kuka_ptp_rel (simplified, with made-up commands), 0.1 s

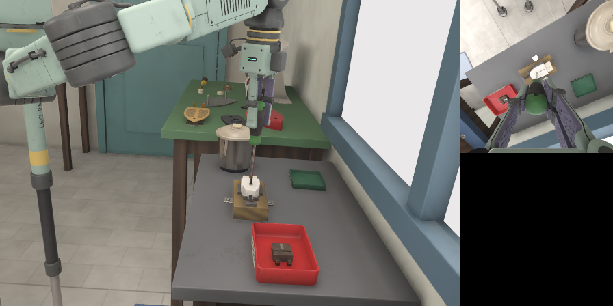R joints 35 104 -73 100 -72 104 -102, 681 144 914, 0 0 -100, 15 99 0, 28. Torso joints 545. Base. Camera 879 -623 1123, -29 89 -35, 94 33 6

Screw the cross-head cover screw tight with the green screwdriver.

PTP_REL {A1 0.24, A2 0.88, A3 -0.66, A4 0.09, A5 0.69, A6 -0.86, A7 8.55}
GRIP(18.4)
